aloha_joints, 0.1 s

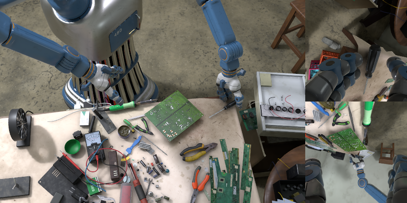R joints 82 39 45 140 -29 -10 -165, 369 -256 180, 57 41 -71, -71 68 -18, 115, tips 0 -72 116, 15 70 117, -15 70 117. L joints 16 98 46 38 -72 40 -172, 693 62 16, 35 -26 -90, 90 -20 40, 42, tips 0 63 116, 14 1 111, -15 -3 114. Torso joints 228. Camera 826 -655 1196, -27 37 -89, 78 62 2
[0.274, 1.710, 0.808, 0.665, -1.259, 0.705, -3.009, 0.36, 0.000, 0.063, 0.116, 0.014, 0.001, 0.111, -0.015, -0.003, 0.114, 1.424, 0.688, 0.788, 2.440, -0.513, -0.166, -2.881, 1.00, 0.000, -0.072, 0.116, 0.015, 0.070, 0.117, -0.015, 0.070, 0.117, 0.228]

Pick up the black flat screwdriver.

[0.283, 1.753, 0.880, 0.621, -1.328, 0.725, -3.024, 0.37, 0.000, 0.063, 0.116, 0.015, -0.004, 0.115, -0.015, 0.000, 0.113, 1.415, 0.689, 0.783, 2.435, -0.510, -0.167, -2.881, 1.00, 0.000, -0.072, 0.116, 0.015, 0.070, 0.117, -0.015, 0.070, 0.117, 0.228]
